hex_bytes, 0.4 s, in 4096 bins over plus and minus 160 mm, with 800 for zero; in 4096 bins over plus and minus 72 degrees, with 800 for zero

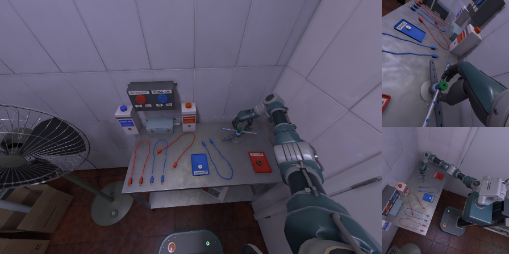R 298 577 517, -1 100 0, -98 -1 19, 37, tips 15 21 125, 24 73 126, 7 73 126, -10 40 66, -21 39 59. Base. Camera 678, 0 74 67, 100 0 0

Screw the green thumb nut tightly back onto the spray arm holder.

8038008027FC80381FCCF80387A7F480175E7F58007837F4800800800800800800800800800
